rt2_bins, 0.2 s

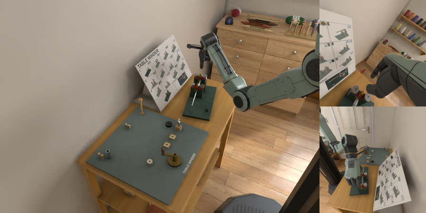R 540 -524 172, 7 -6 -100, 5 -100 6, 11, tips 19 35 149, 20 78 150, 8 52 89, -13 49 79. Base. Camera 332 761 976, 26 -70 -66, -94 -34 -2

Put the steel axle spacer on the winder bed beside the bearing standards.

0 130 135 127 128 128 128 227 128 127 128 128 128 128 128 128 128 128 128 128 128 128 128
